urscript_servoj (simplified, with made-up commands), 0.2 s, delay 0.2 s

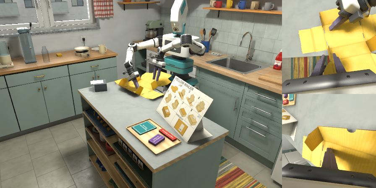R joints 82 27 -102 74 -61 51 29, 533 -17 17, -2 58 -82, 4 -81 -58, 0. L joints 115 14 -114 120 -90 66 102, 373 23 105, 23 -1 -97, -3 -100 0, 34. Torso joints 397. Base. Camera 1634 1331 808, -58 -70 -43, -77 64 0
right: servoj([1.4265, 0.4736, -1.7762, 1.2850, -1.0694, 0.8868, 0.5138])
right: rq_move(255)
left: servoj([2.0128, 0.2408, -1.9858, 2.0925, -1.5758, 1.1456, 1.7829])
left: rq_move(187)
set_torso([0.397])
set_base([0.000, 0.000, 0.0000])

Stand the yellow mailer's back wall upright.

right: servoj([1.4171, 0.4642, -1.7820, 1.2745, -1.0711, 0.8891, 0.5104])
left: servoj([2.0205, 0.0665, -2.0937, 2.2404, -1.9083, 1.1841, 2.2744])
set_base([0.000, 0.000, 0.0002])
